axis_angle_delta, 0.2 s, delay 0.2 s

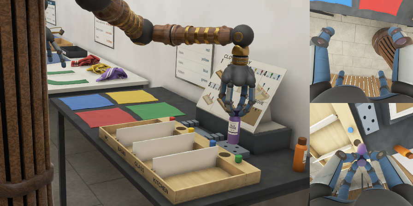R 528 -550 1051, 0 0 -100, -9 -100 0, 24, tips 0 -20 179, 22 0 178, 0 24 179, -23 0 179. L 465 426 1109, 0 0 -100, 42 -91 0, 195, tips 0 110 179, 110 0 179, 0 -110 179, -110 0 179. Base. Camera -902 -1104 1521, 81 52 -29, 55 -84 3

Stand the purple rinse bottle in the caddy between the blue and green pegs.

right position: -0.7 1.2 -0.1; rotation: -0.01 0.00 -1.00 16.5; gripper: 1.0; thumb: 0.0 1.8 -1.0; index: -2.4 0.0 -1.5; middle: 0.0 -2.8 -1.6; ring: 2.7 0.0 -1.5
left position: 0.0 0.0 0.0
base: 0.0 0.0 0.0
